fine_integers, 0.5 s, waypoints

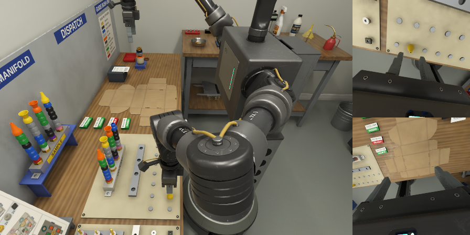R 556 -288 395, 0 0 -100, 0 -100 0, 110. L 374 354 87, 0 0 -100, -5 -100 0, 39. Base. Camera 379 734 726, -4 -76 -65, -100 4 2
55566,-28789,39519,31412,-11,-8,11000,37440,35427,8722,31401,-736,-20,3937,0,0,0

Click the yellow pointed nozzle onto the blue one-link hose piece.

55617,-28771,39495,31408,-9,-15,11000,37421,35503,1400,31408,-733,-6,3937,0,-1,1
